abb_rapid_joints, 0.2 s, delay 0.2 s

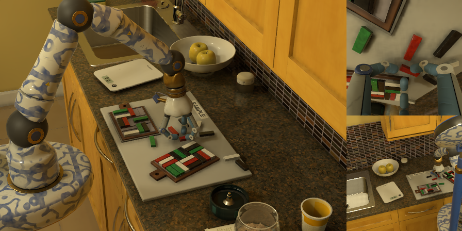R joints -18 26 -16 107 -2 44 6, 517 9 23, 8 -14 -99, 100 1 8, 28, tips 0 -22 132, 19 11 133, -19 11 133. Torso joints 525. Base. Camera 12 -1372 1056, 27 79 -54, 94 -33 -1
MoveAbsJ [-18.5,25.6,-15.8,107.1,-2.3,44.2,5.5], vmax, fine, tool0;
g_MoveTo 28.0;
Set_thumb [0.0,-21.7,132.3];
Set_index [19.2,11.1,133.0];
Set_middle [-19.1,11.0,133.0];
Set_torso [524.5];
Set_base [0.0,0.0,0.0];

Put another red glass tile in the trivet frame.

MoveAbsJ [-21.2,26.2,-17.3,108.8,-5.4,41.2,9.3], vmax, fine, tool0;
g_MoveTo 28.1;
Set_thumb [0.0,-21.8,132.3];
Set_index [19.7,10.5,133.0];
Set_middle [-19.2,11.1,132.9];
Set_base [0.1,-0.2,0.0];
